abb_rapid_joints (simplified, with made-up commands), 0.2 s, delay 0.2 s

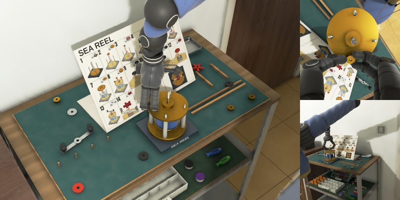R joints 116 21 -115 115 -67 16 54, 665 -17 135, 1 0 -100, -61 79 0, 12, tips 0 -19 158, 15 15 159, -15 15 159. Torso joints 675. Base. Camera 54 594 1039, 49 -49 -72, -70 -72 1
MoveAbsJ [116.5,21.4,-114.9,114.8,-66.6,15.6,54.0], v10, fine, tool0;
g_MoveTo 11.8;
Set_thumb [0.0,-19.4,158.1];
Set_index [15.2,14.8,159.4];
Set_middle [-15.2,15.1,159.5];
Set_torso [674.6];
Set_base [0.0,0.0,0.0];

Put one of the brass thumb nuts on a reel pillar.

MoveAbsJ [116.5,21.4,-114.6,114.8,-66.8,15.8,55.0], v10, fine, tool0;
g_MoveTo 0.0;
Set_thumb [0.0,-17.4,157.1];
Set_index [15.2,12.7,158.3];
Set_middle [-15.2,13.0,158.3];
